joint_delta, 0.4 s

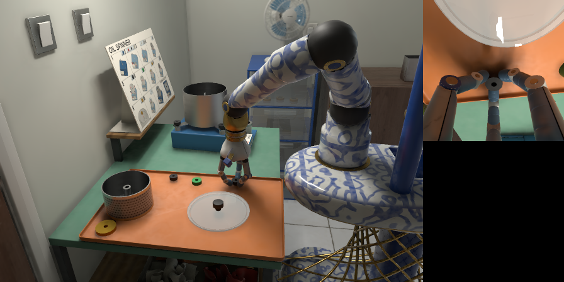R joints -74 49 -72 133 66 52 -7, 379 79 25, 0 0 -100, 79 -61 0, 20, tips 0 -17 146, 15 8 146, -17 10 146. Torso joints 451. Base. Camera 280 945 594, 17 -88 -44, -98 -18 -4

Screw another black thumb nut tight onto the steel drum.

R498413373514368527376485t500510496i487493493m513492494 B500500500
